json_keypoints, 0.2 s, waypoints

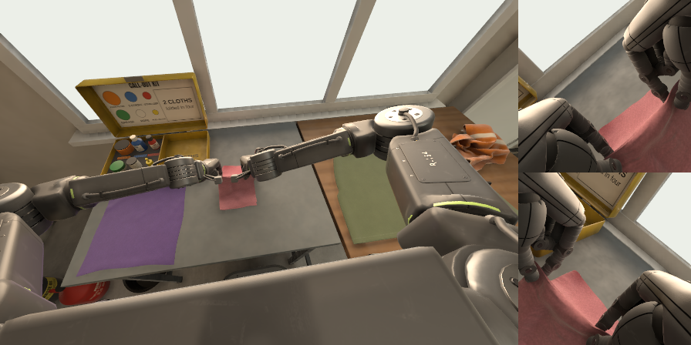R 463 -10 74, -2 15 -99, 99 16 0, 0, tips 13 31 105, 14 45 105, 5 38 54, -8 35 48, -18 35 44. L 466 80 72, -4 -15 -99, -97 24 0, 0, tips 14 -35 104, 14 -49 105, 6 -37 54, -8 -35 48, -18 -35 44. Base. Head -9 56. Camera 124 -10 595, 55 -8 -83, -15 -99 0
{"right": {"points": [465.7, -28.3, 192.2, 453.2, -11.5, 73.6, 472.9, -8.2, 73.7], "thumb": [13.3, 31.0, 104.8], "index": [13.8, 44.5, 105.0], "middle": [5.5, 37.7, 54.4], "ring": [-8.2, 35.3, 48.3], "little": [-18.2, 34.6, 43.8]}, "left": {"points": [470.6, 98.0, 190.7, 456.7, 82.0, 72.2, 476.2, 77.3, 72.3], "thumb": [14.1, -34.8, 104.0], "index": [13.6, -48.7, 104.7], "middle": [5.7, -37.4, 54.5], "ring": [-8.3, -34.8, 48.5], "little": [-18.1, -34.6, 43.5]}, "base": [0.0, 0.0, 0.000], "head": [-0.149, 0.981]}

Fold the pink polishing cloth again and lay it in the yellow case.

{"right": {"points": [472.7, -36.6, 238.3, 459.7, -20.1, 119.8, 479.4, -16.6, 119.8], "thumb": [13.3, 39.3, 102.2], "index": [14.7, 38.1, 102.7], "ring": [-8.5, 34.9, 48.6], "little": [-17.7, 33.8, 44.6]}, "left": {"points": [476.7, 88.9, 237.1, 462.4, 73.1, 118.5, 481.9, 68.3, 118.5], "thumb": [13.5, -39.8, 102.1], "index": [14.2, -43.7, 103.4], "middle": [5.7, -37.5, 54.5], "ring": [-8.3, -35.2, 48.0], "little": [-17.8, -34.2, 43.7]}, "base": [-0.1, 0.0, 0.000]}
